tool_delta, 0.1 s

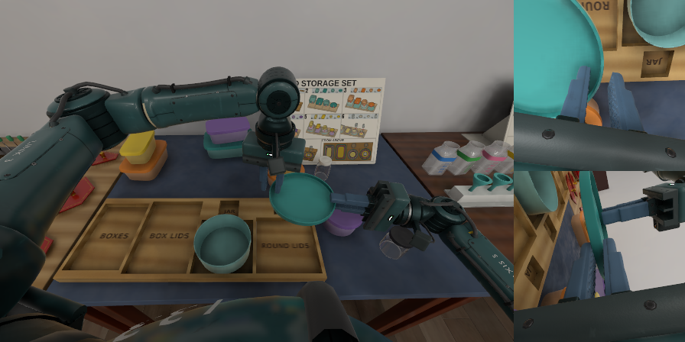R 168 354 283, -99 0 17, 1 -100 0, 10. L 32 338 314, 0 100 1, -97 0 26, 20. Base. Head 15 43. Camera 520, 0 68 73, 100 0 0

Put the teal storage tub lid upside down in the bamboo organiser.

R500500500500500500490 L500501503500500500480 B500500500
